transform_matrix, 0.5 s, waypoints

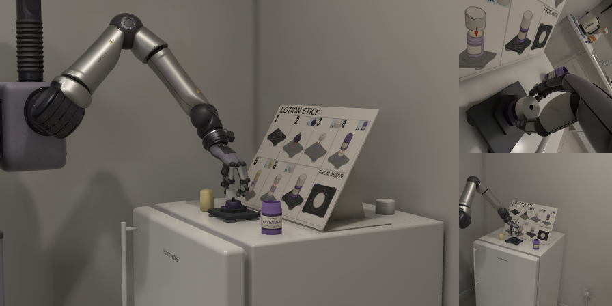R 440 -344 66, 0 0 -100, 18 -98 0, 38, tips 12 14 104, 20 65 106, 5 64 105, -8 34 52. Base. Camera -403 -1760 320, 50 86 -10, 86 -51 0
matrix: 0.983 0.185 -0.003 0.440 0.185 -0.983 -0.003 -0.344 -0.004 0.003 -1.000 0.066; gripper: 0.038; thumb: 0.012 0.014 0.104; index: 0.020 0.065 0.106; middle: 0.005 0.064 0.105; ring: -0.008 0.034 0.052
base: 0.000 0.000 0.000

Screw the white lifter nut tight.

matrix: 0.208 0.978 0.002 0.441 0.978 -0.208 -0.001 -0.341 -0.001 0.002 -1.000 0.066; gripper: 0.039; index: 0.020 0.064 0.106; ring: -0.008 0.033 0.055
